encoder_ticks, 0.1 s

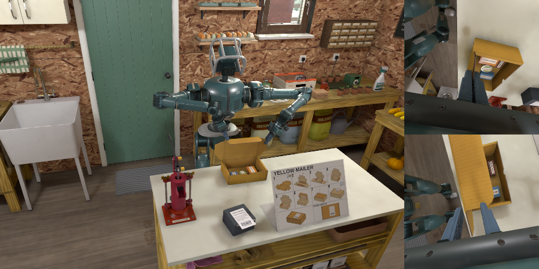R joints 110 44 -100 118 -67 64 -22, 380 -61 254, -1 42 -91, 100 4 1, 33. L joints 111 75 -117 127 111 -59 -44, 350 206 179, 1 -49 -87, 100 4 -1, 2. Torso joints 461. Base. Camera 1770 -471 1090, -85 16 -50, 17 98 3
3297,2545,914,3390,1288,2772,1794,33,3314,2904,718,3492,3313,1372,1545,2,461,0,0,2048

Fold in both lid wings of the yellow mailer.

3273,2680,928,3433,1316,2788,1700,36,3314,2905,718,3494,3313,1372,1546,0,460,0,0,2048
